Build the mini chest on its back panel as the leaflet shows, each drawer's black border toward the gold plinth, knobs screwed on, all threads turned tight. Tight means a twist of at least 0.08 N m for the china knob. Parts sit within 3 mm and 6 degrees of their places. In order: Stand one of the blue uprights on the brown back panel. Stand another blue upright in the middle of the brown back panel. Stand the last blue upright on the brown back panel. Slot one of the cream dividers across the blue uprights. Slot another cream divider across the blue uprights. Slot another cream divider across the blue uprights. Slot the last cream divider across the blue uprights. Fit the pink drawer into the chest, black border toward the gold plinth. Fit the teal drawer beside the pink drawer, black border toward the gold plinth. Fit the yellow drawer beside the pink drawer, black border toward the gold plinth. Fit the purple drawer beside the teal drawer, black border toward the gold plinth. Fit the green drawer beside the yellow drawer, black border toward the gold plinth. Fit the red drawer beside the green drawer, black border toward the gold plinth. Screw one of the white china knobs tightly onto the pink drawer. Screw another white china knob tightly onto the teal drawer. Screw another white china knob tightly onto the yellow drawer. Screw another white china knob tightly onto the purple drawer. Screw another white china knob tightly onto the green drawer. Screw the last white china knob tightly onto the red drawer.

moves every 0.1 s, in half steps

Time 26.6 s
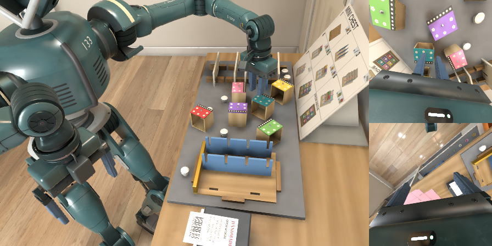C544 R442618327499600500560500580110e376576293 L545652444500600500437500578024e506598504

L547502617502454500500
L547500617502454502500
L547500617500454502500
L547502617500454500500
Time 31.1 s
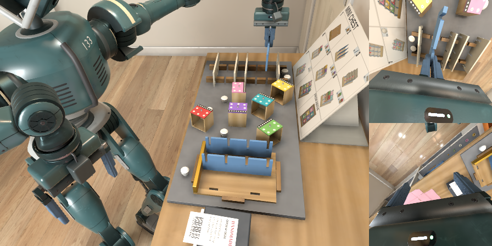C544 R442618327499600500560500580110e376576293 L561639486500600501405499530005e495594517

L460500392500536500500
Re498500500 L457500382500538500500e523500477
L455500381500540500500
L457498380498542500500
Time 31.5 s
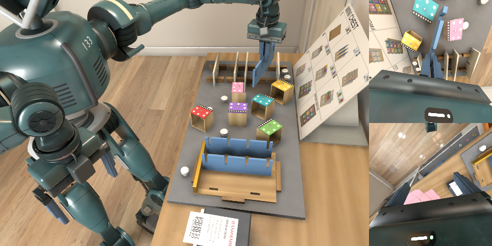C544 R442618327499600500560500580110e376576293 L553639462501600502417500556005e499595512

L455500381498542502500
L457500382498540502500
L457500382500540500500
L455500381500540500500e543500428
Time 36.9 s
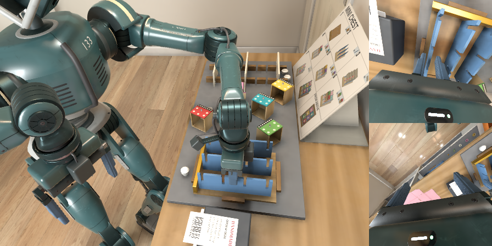C544 R442618327499600500560500580110e376576293 L516660362500600500521500598024e515605436

L499446508500498500500
L499468522500492500500
L500488548500484500500
L500498581500474500500
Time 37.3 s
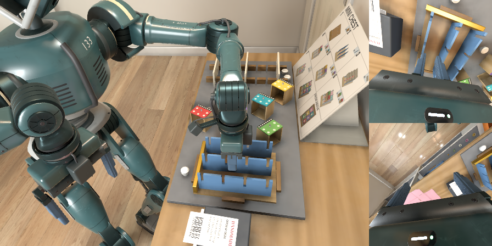C544 R442618327499600501560500580110e376576293 L516652370500600500513500599024e517602442

L499502605500464500500
L499502617500460502500
L499502623500458502500
L500504625500458502500
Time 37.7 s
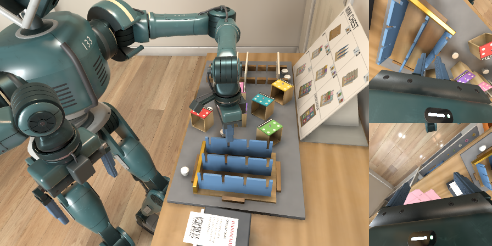C544 R442618327499600501560500580110e376576293 L515652395500600500483501598024e519603466

L498504625502458502500
L498502625502458502500
L500502625502458500500
L500502625502458500500
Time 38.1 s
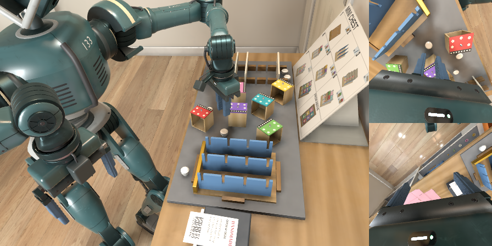C544 R442618327499600501560500580110e376576293 L515653423501600500453500588024e512601493

L500504625500458502500
L500504625500458502500
L498502625502458500500
L499502623502458500500
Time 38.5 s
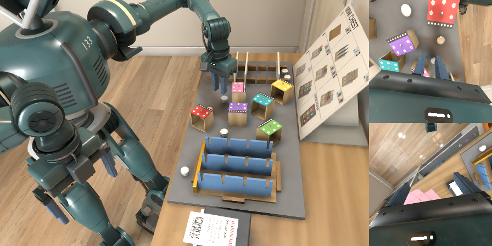C544 R442618327499600501560500580110e376576293 L514653450501600501427500569024e493595518

L499502623500458502500e393468576
L500502625500458502500e389474562
L500502625502458500500
L499502623502458500500
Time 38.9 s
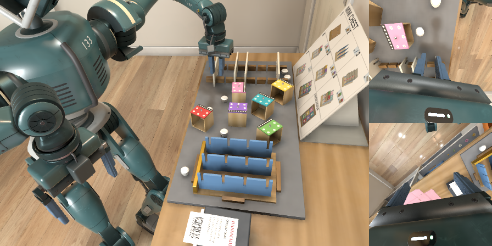C544 R442618327499600500560500580110e376576293 L514653477500600501409500542024e469588532

L498502613502462500500
L498502597502468500500
L499502569500478500500e453498508
L501502536500488500500
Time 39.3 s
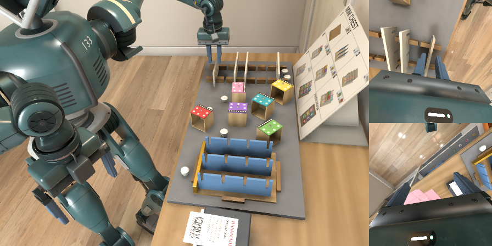C544 R442618327499600500560500580110e376576293 L513654495500600501403500522024e453585536

R500500500 L502500514
hold
hold
hold
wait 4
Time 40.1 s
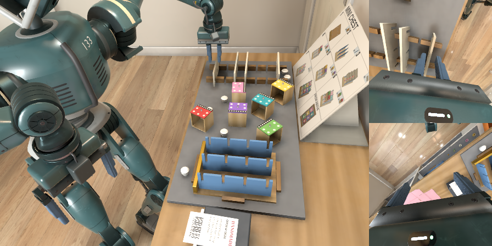C544 R442618327499600500560500580110e376576293 L513654496500600501402500522024e452585536

L498508498
L498520496
L500536498
L500548500
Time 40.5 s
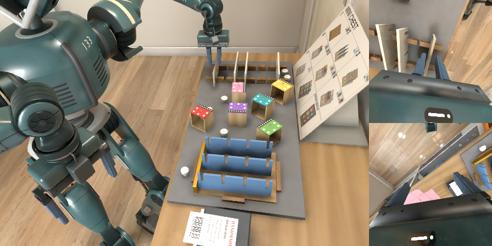C544 R442618327499600500560500580110e376576293 L513658496500600501402499522024e454585536

L500542500
L500524500
L500510500
hold
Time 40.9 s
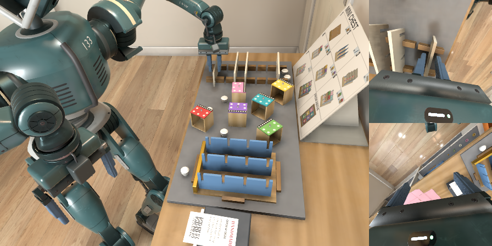C544 R442618327499600500560500580110e376576293 L513664496500600501402500522024e455585535

hold
L500500500500498502476
hold
L500500500500500500500
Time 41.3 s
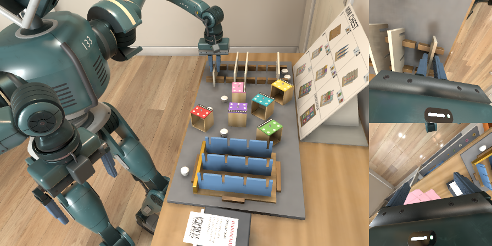C544 R442618327499600500560500580110e376576293 L513664496499600501402499521011e456585535

hold
L500500500
hold
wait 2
L500490500
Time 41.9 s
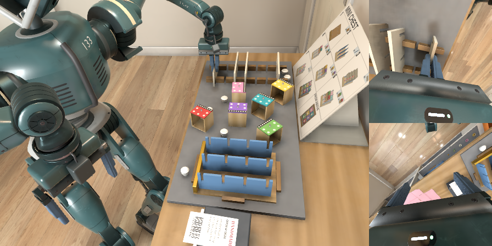C544 R442618327499600500560500580110e376576293 L513664496499600501402499521005e456585535

L500474500
L500442500e484500502
L500414500e480502503
L500408500e484500502
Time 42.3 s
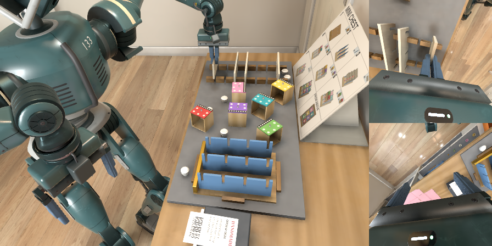C544 R442618327499600500560500580110e376576293 L513653496500600501402499521005e452585536

L500420498e492498501
L500448484
L499476464
L497494430
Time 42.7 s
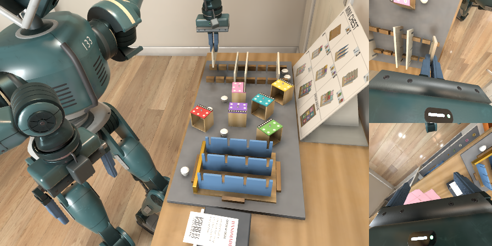C544 R442618327499600500560500580110e376576293 L513641492499600501402499521005e454585536

L497500400
L497500381
L496500373
L496500372
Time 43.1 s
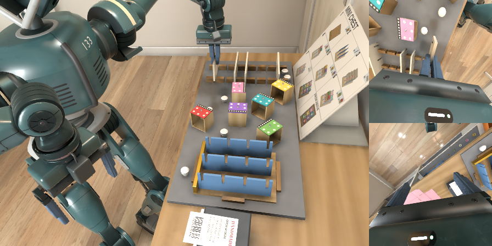C544 R442618327499600500560500580110e376576293 L513641468500600502402499521005e474587530

L496498372498500500500
L496498372
L496500372
L496500370e601536387
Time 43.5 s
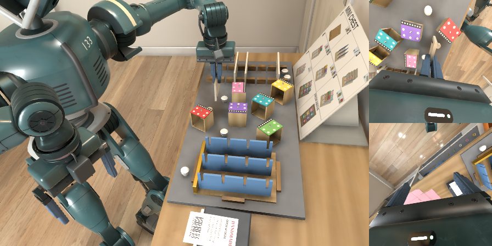C544 R442618327499600500560500580110e376576293 L512641440500600501402499521005e500597512

L496500370e585524378
L496498370
L496500372
L496500372
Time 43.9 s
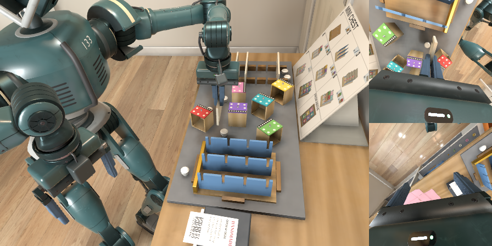C544 R442618327499600500560500580110e376576293 L512641411500600501402499521005e516602483

L496500373
L496502372e515494379
L496504375e506476384
L499508393e498478404
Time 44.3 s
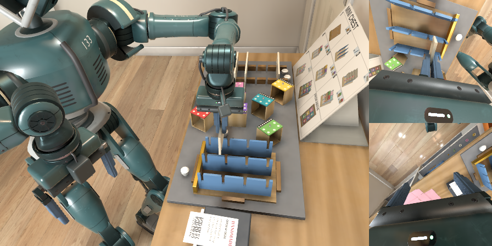C544 R442618327499600500560500580110e376576293 L511641384499600501402499521005e519600455

L500510417e493492426
L500510452e493506459
L501512480e496508484
L501512496e500502500
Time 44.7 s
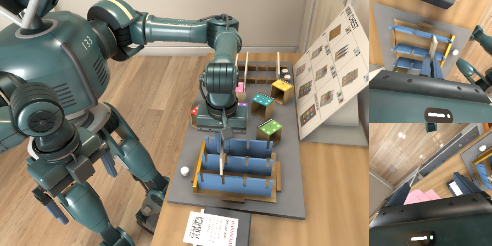C544 R442618327499600500560500580110e376576293 L511644372500600501402500521005e518600444

L502510500e500504502
L502504500
L500504500
hold
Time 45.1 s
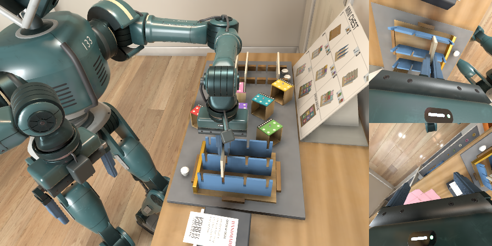C544 R442618327499600500560500580110e376576293 L511645371500600500402500521005e518601444

hold
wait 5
L502502500
L502506500
L502510500
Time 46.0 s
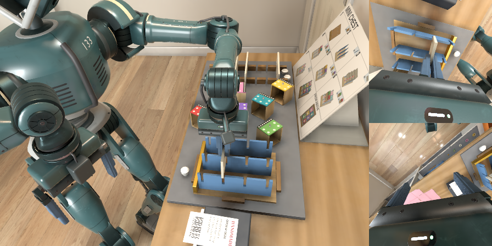C544 R442618327499600500560500580110e376576293 L511646371500600500402500521005e518601444

L502514498
L500524498
L498532500
L500534500
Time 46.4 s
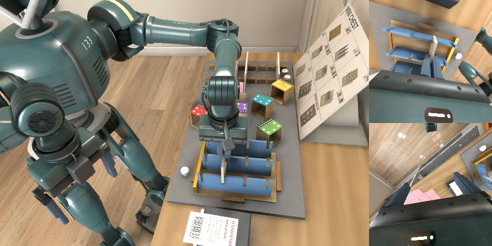C544 R442618327499600500560500580110e376576293 L511652371500600501402500521005e518604444

L500530500
L500522500
L500514500
L500510500
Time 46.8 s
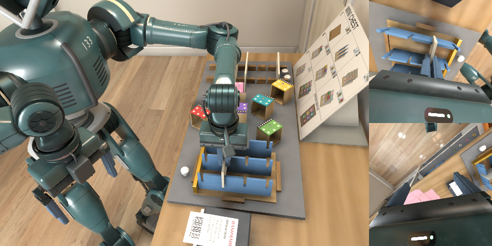C544 R442618327499600500560500580110e376576293 L511656371500600501402500521005e518606445

L500506500
hold
hold
L500506500
L500512500
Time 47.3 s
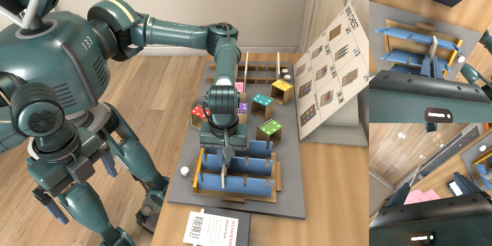C544 R442618327499600500560500580110e376576293 L511657371500600500402500521005e517606445

L500524500
L500532500
L500526500
L500516500500500500519
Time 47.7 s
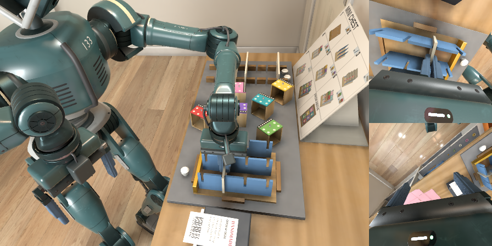C544 R442618327499600500560500580110e376576293 L511662371500600501402500521005e517609445

L500508500
hold
hold
hold
hold
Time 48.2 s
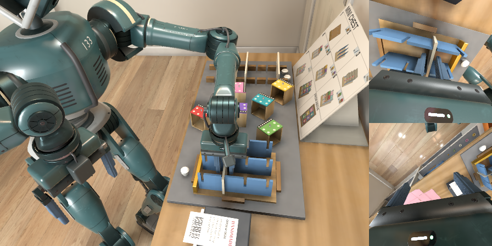C544 R442618327499600500560500580110e376576293 L511664371500600501402500521024e517609445

L500488500
L500472500
L500452500
L501444504
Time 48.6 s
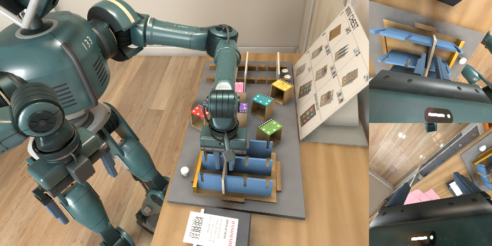C544 R442618327499600500560500580110e376576293 L511658371500600500402500521024e517607445

L504458518
L506480535
L512492565
L518498593
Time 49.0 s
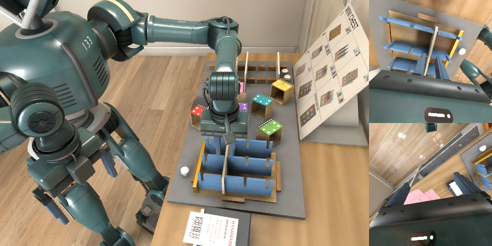C544 R442618327499600501560500580110e376576293 L513652379500600501402500521024e519604453

L522502612
L523504620
L523504622
L523502622
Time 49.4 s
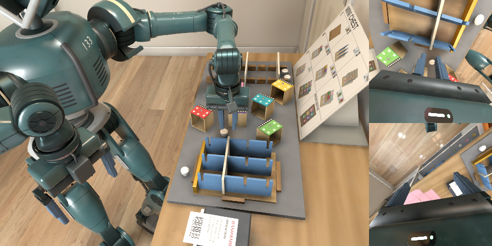C544 R442618327499600501560500580110e376576293 L517652405500600500402500521024e517604479

L524502624
L524504624
L523504622
L523502622500502500500
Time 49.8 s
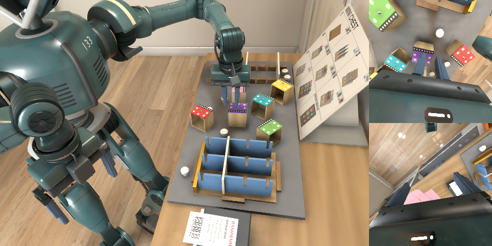C544 R442618327499600501560500580110e376576293 L522653432500600500402500521024e506600504

L523502622
L524504624
L523504622
L523502622
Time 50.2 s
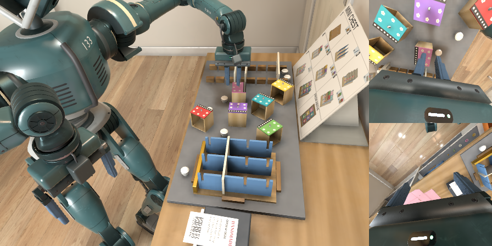C544 R442618327499600501560500580110e376576293 L527653459500600500402500522024e488593522

L523502622e429480545
L523502618
L521502604
L515504585502500500500
